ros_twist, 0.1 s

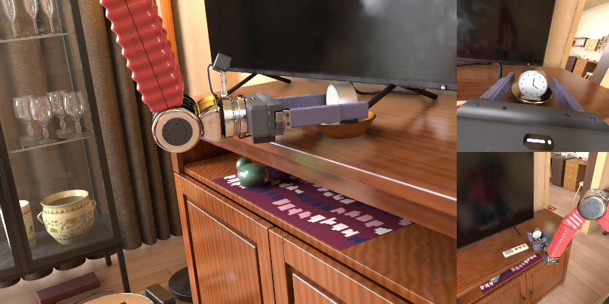R 116 -714 848, -36 -93 -3, -93 36 0, 99. Camera -525 -195 1003, 88 -41 -25, -45 -89 -11

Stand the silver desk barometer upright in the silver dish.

twist: {linear: {x: 0.011, y: 0.042, z: 0.009}, angular: {x: 0.00, y: 0.00, z: 0.00}}
gripper: {position: 0.099}
